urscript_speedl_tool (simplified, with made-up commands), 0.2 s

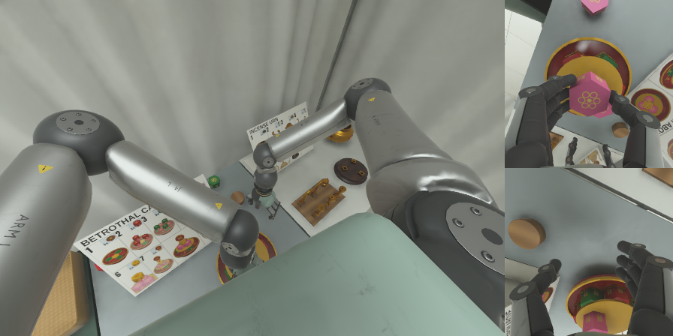R 41 675 312, -1 100 1, 90 1 -45, 85, tips 0 -52 145, 23 50 147, 0 50 147, -23 50 147. L -32 623 85, -1 100 0, -92 -1 39, 52, tips 0 36 145, 23 -27 146, 0 -33 147, -23 -31 146. Base. Camera 790, 0 79 61, 100 0 0

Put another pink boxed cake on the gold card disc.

right: speedl(in_tool([0.000, 0.000, 0.000, 0.00, 0.00, 0.00]), a=5)
right: rq_move(85)
right: set_thumb([0.000, 0.000, 0.000])
right: set_index([0.000, 0.000, 0.000])
right: set_middle([0.000, 0.000, 0.000])
right: set_ring([0.000, 0.000, 0.000])
left: speedl(in_tool([-0.001, -0.001, 0.075, 0.00, 0.00, 0.00]), a=5)
left: rq_move(180)
left: set_thumb([0.000, 0.000, 0.000])
left: set_index([0.000, 0.000, 0.000])
left: set_middle([0.000, 0.000, 0.000])
left: set_ring([0.000, 0.000, 0.000])
set_base([0.000, 0.000, 0.00])
